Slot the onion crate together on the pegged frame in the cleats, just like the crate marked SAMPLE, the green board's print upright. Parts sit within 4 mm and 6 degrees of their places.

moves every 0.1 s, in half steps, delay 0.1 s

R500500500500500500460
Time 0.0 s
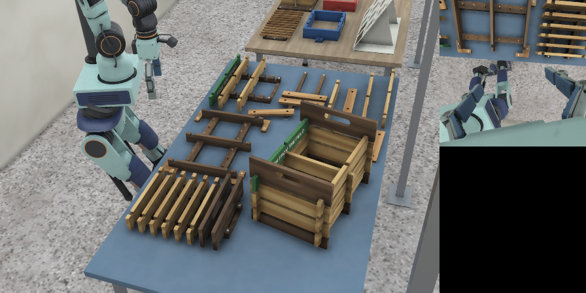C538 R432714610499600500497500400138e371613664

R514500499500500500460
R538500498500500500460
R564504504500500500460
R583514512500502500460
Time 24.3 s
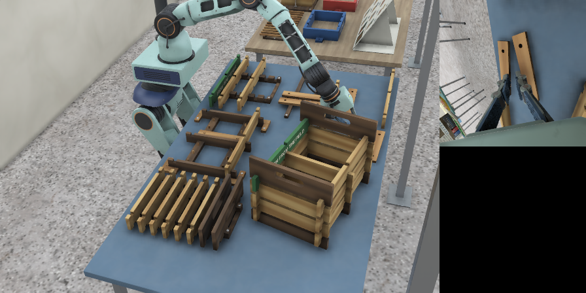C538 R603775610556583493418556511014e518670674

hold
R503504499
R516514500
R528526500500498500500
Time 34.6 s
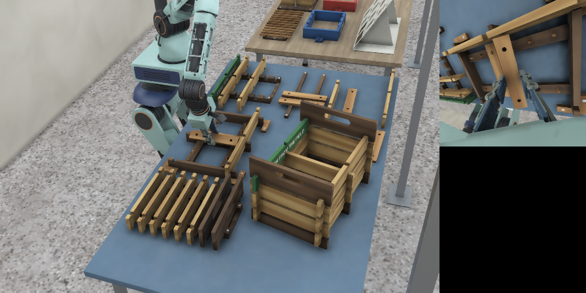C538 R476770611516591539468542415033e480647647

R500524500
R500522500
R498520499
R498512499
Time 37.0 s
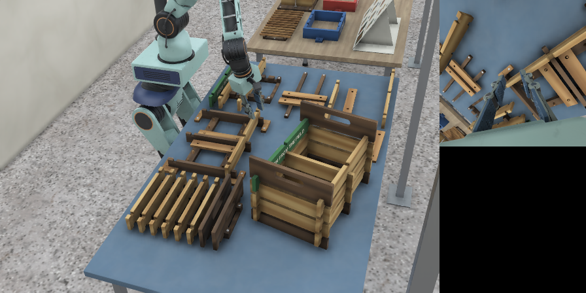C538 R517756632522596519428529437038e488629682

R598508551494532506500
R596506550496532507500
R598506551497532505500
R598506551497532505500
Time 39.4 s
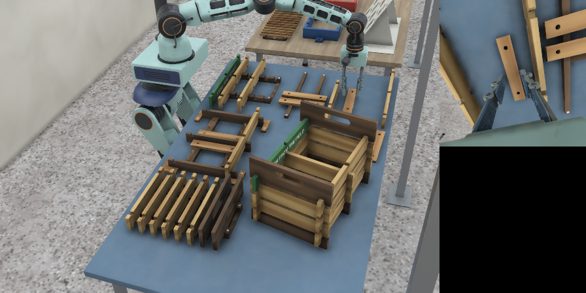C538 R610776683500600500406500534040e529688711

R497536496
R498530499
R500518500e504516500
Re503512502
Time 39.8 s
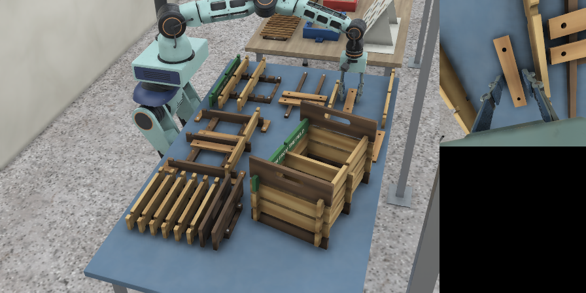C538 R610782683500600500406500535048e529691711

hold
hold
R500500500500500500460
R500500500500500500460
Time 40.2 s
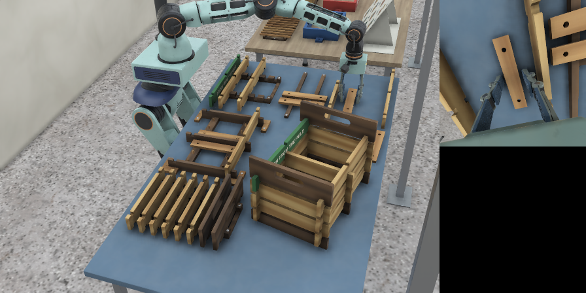C538 R610783682500600500406500535048e530692711

R500500500500500500460
R500500500500500500460
hold
hold
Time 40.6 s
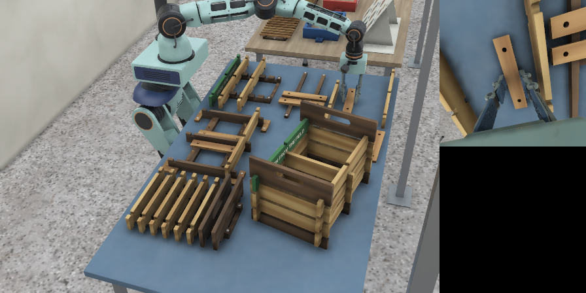C538 R610783682500600500406500535033e530692711

hold
R500482500
R500460500
R496432500501498498500
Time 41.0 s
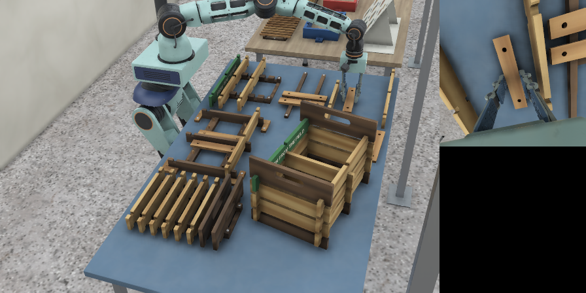C538 R610781682500600500406500535033e529691711

R489416496500496500500
R466426490499488497500
R439456482498478495500
R419476477498472495500e462410552
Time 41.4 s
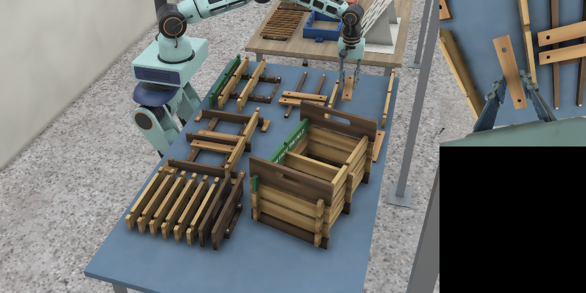C538 R605766681503600500404503528033e527678715

R409486474498468495500e460420539
R406492472498466495500e456420521
R405494474498466495500
R405494474498466495500
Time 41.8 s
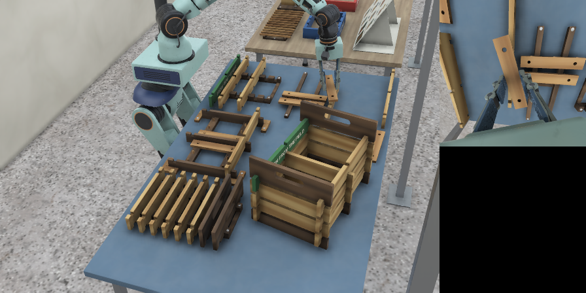C538 R586762675510600501401510503033e517658724

R406496472498466495500
R407496473501466494500
R406494475501466494500
R405494474503464495500e452446455
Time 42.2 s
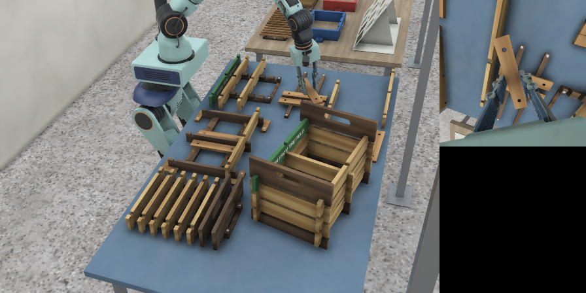C538 R565761669516599504404517478033e506641719

R406494475503464495500e456454452
R409494474504466493500e456458448
R406494475506466494500e455464445
R404494475506464494500e457472446
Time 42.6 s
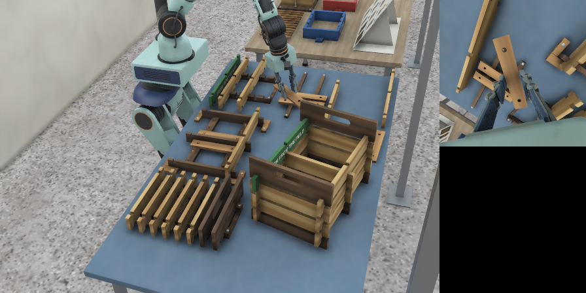C538 R545759664521597511414523454033e495630708

R406494475506464494500
R406496475505464496500
R408498476506464497500
R406498475507464495500
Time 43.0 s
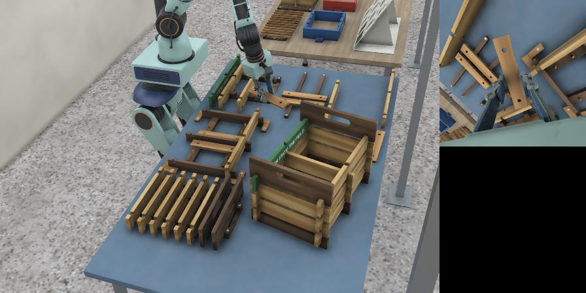C538 R524758658522595521431530434033e486624697

R406498475507466495500
R406500475506466497500
R408500476508464498500e497510457
R416508478507468499500e507516456
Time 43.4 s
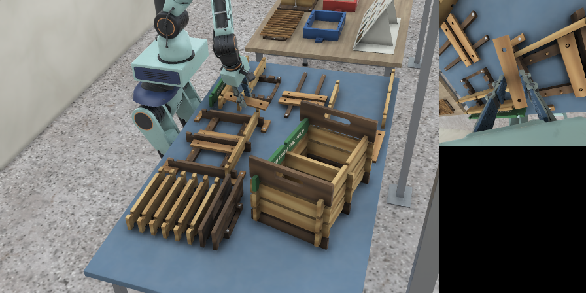C538 R504758652520593531452537420033e481623686

R429524479505474498500e513524452
R452528487503482499500
R478516494502490501500
hold
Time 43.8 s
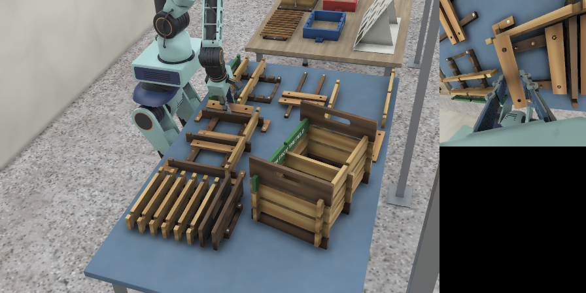C538 R490762648515591538467541415033e482628676

hold
hold
R497502501
R493508501499502497500
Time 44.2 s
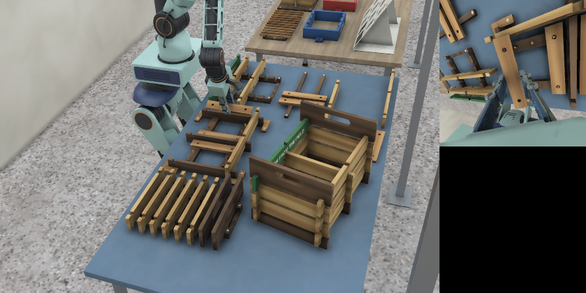C538 R490762649514591538467541415033e483628676

R496526500
R498544499
R500546500
R500540500
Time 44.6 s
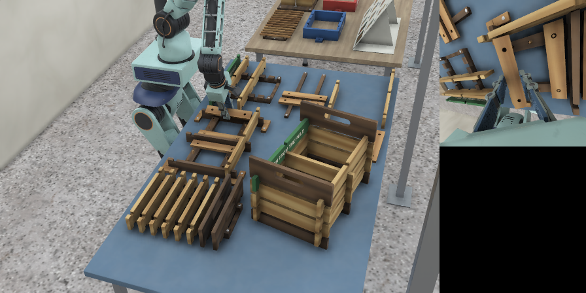C538 R489769649516591538467542415033e485631672

R500530500
R498524499
R500520500
R500518500
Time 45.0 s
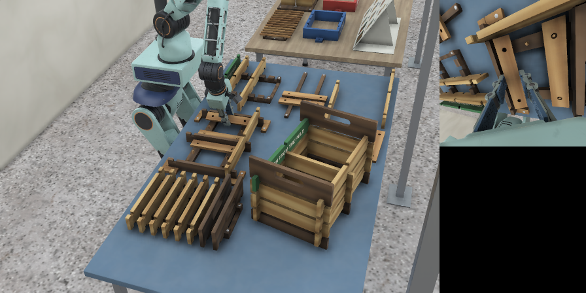C538 R489775649516591538467541415033e488636667

R500512500
hold
hold
R500500500500500500510
R500500500500498500505
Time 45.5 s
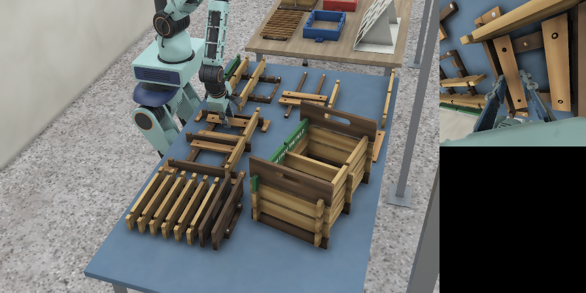C538 R489778649516591538467541415033e488637665

hold
hold
R498496499
R498478495
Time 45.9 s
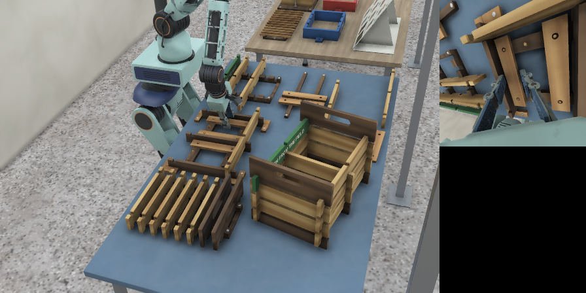C538 R489778649516591538468541415038e488637665

R501458494
R525446505496500503500e490464554
R551442520494500503500e493456577
R572446531488500505500
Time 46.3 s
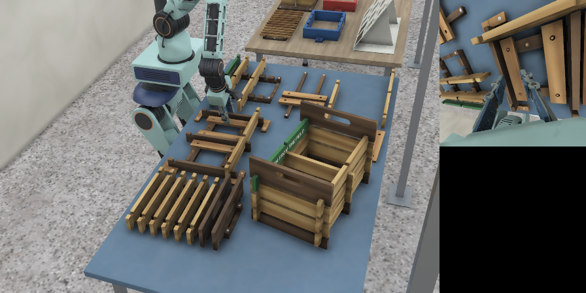C538 R491770648515592537468540414038e486632671

R581454536488500505500
R588466540488500505500
R591480538486500504500
R595492540485500506500
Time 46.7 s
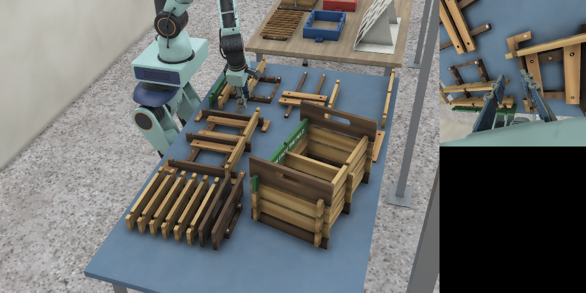C538 R508759656511595528466530411038e484624689

R594502541485500506500
R594512541486498504500
R592518540486498504500e547528552
R593524539486500504500e551534556
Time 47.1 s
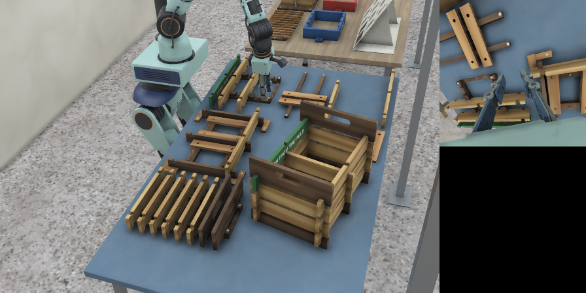C538 R529760665506598517466518408038e489626701

R592526540485500503500e549540555
R590528539486500504500
R587530537486500504500
R575538531487500502500
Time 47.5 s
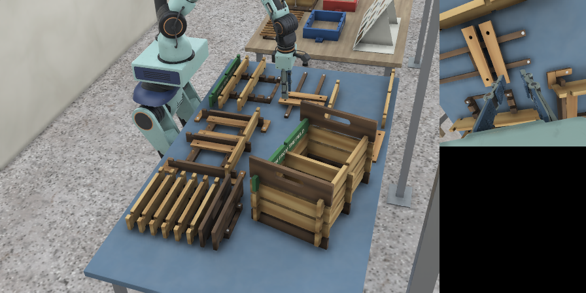C538 R549765674502600507466507406038e501635714

R553542523493498501500
R526526510
R508508502498500499500
hold
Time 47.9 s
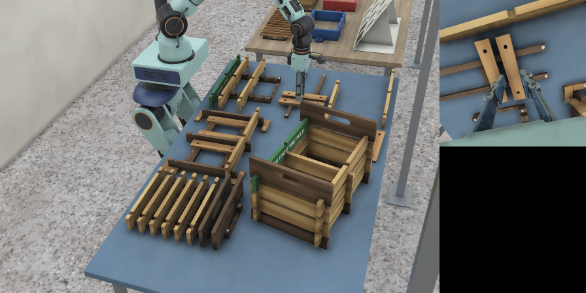C538 R561773680499600501466500406038e509645720

hold
hold
hold
hold
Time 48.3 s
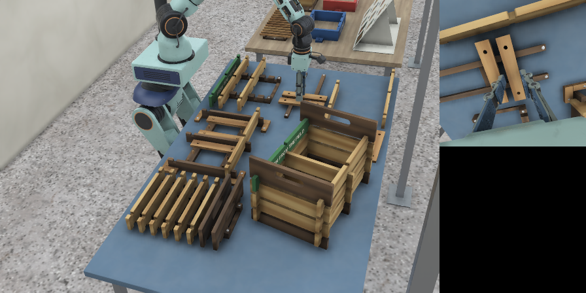C538 R561773680500600500466500406038e509644720

R499500497
hold
hold
hold
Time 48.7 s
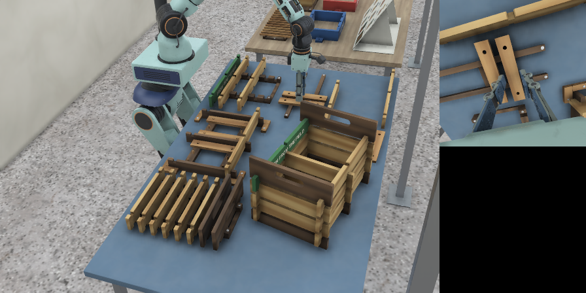C538 R561773679500600500466500406038e509644720

R500498500500500500462
hold
R500500500
hold
hold
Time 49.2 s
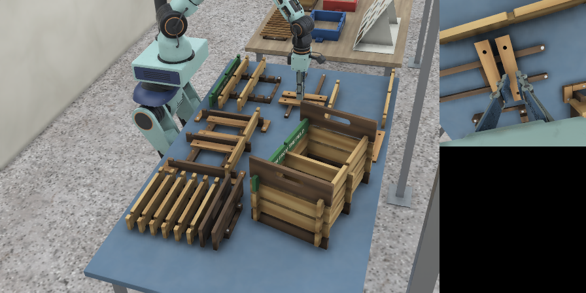C538 R561773679500600500466500406011e509644720

hold
R503510499
R505526498
R505532498
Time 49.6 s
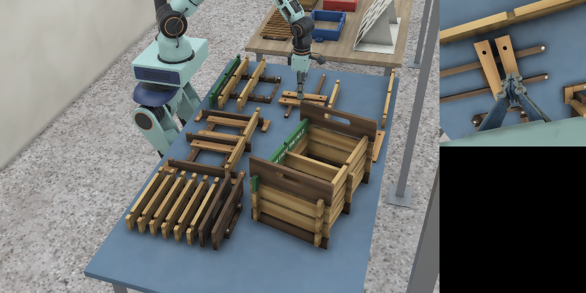C538 R561775679500600500466500406000e509645720

R503526499
R501516498
hold
R496506491
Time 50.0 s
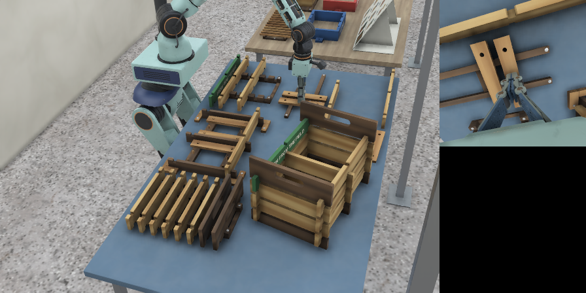C538 R561779679500600500466500406000e512648719

R492506477e502502492
R490508474e503504490
Re503502495
hold
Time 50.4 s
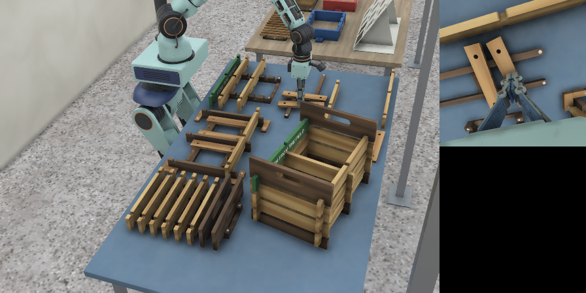C538 R560779675500600500466500406000e512648717

hold
hold
R498484499500500500540
R500464504500500500540
R514458533498502499540
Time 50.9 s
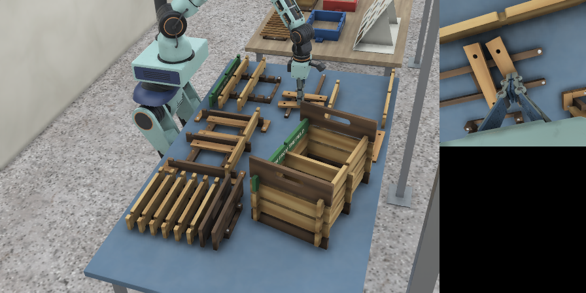C538 R560778675500600500466500406000e511647717

R525472565500502500539
R532492573500502500500
R526506560500502500500e502516540
R514508536500502500500e503514527
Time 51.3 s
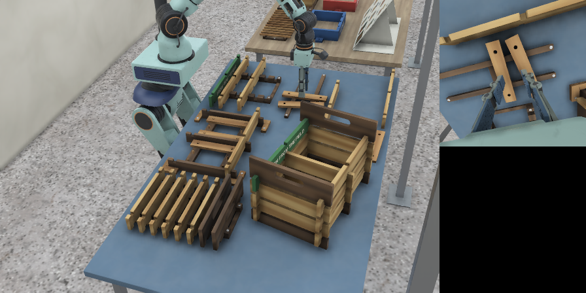C538 R565772686500600500465500406048e508645724

R507504513
hold
hold
R499518502
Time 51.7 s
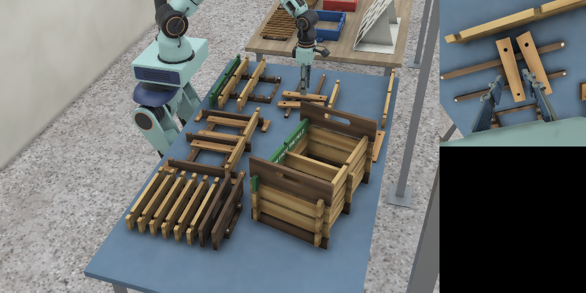C538 R567773691500600500464500407048e509647727

R497534501
R498536499
R500526500
R500514500
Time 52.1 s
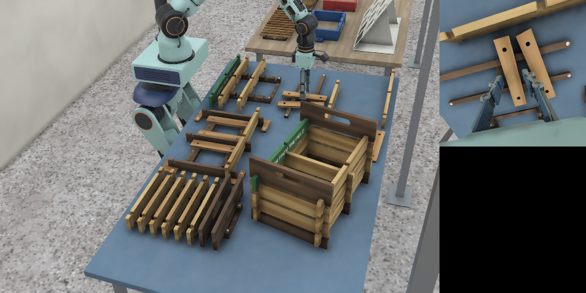C538 R566778691500600500464500407048e511649727

hold
hold
R500500500
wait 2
R502500501
hold
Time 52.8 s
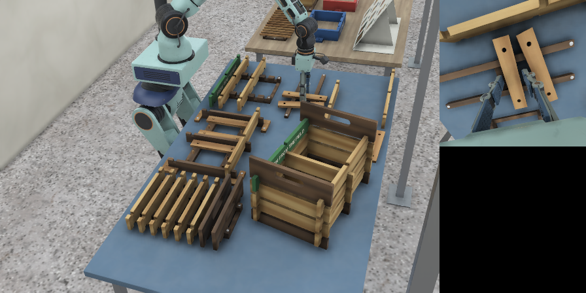C538 R566780691500600500464500407048e512650726

hold
hold
R500500500500500500460
R500500500500500500460
R500500500500500500460
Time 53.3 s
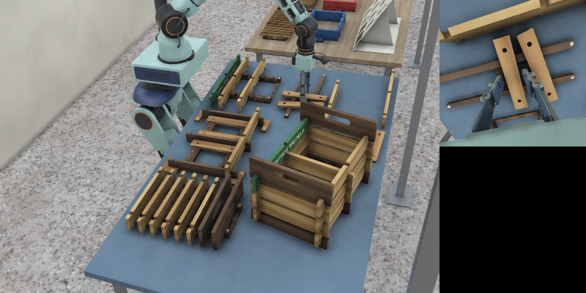C538 R566780691500600500464500407046e512650726

R500500500500500500460
hold
hold
R498488499
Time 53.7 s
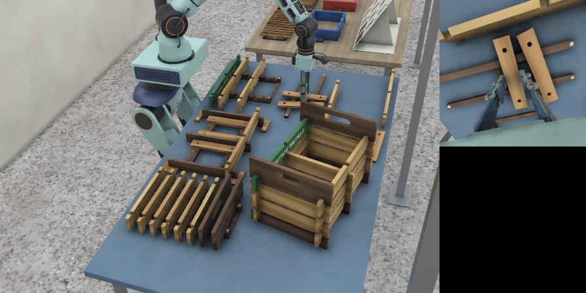C538 R566780691500600500464500407033e512650726

R497466498
R481452489
R456450473
R432456457
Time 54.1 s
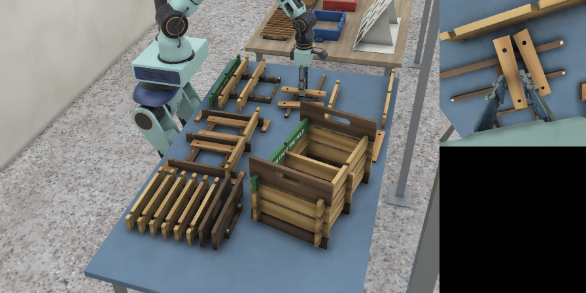C538 R563773689501600500464500407033e509646726

R420468450e463454477
R414476449501500503500e464460475
R413478446e464462470
R413478446
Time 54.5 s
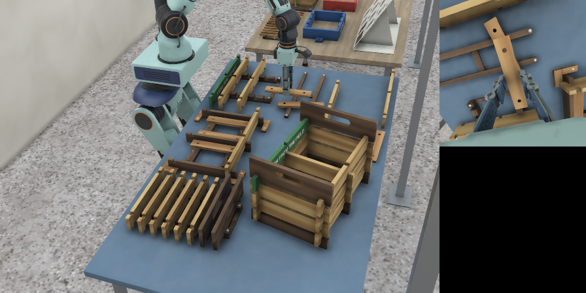C538 R546765678501600500464501407033e499635721

R414478445
R413480446
R413484446
R411486445
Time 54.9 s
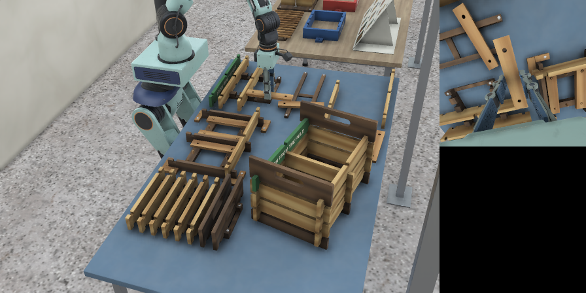C538 R527761666501600500464501407033e490626713

R412488444e469482469
R411492445
R411496445
R410498444
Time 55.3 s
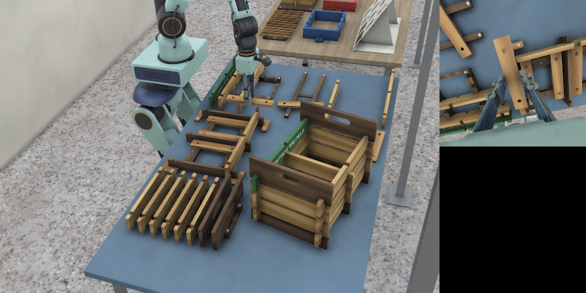C538 R507758654501600500464501407033e482621705

R414500445
R424510452
R439528461
R462530474498500503500
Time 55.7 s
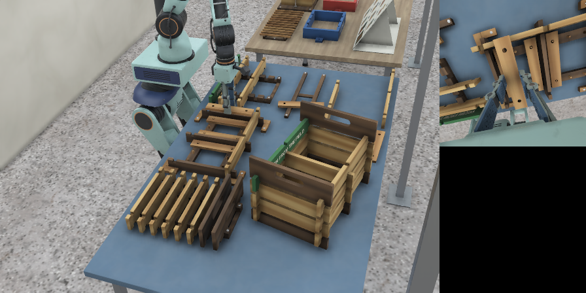C538 R490760642501600500464501407033e477619695

R484516491
hold
R502500501500500500500
hold
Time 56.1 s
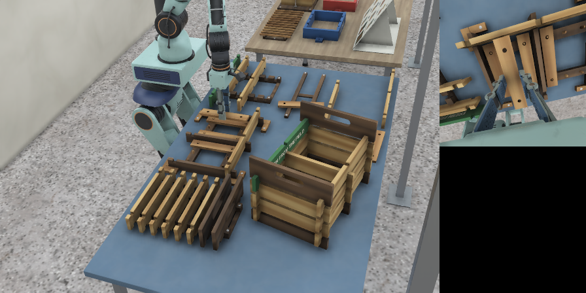C538 R486763640500600500464500407033e479621691

R500500500
R498500499
R499502497501500498500
R499514497
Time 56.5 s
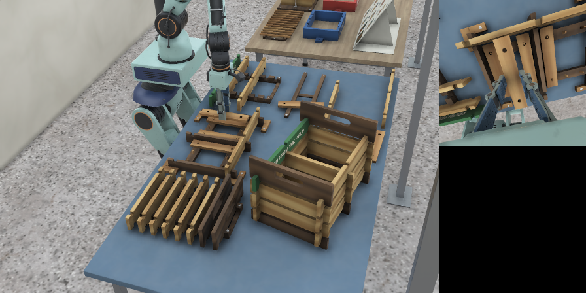C538 R486763640500600500464500407033e479621690

R499534497
R500542500e528522470
R500538500e522520473
R500530500e513516477
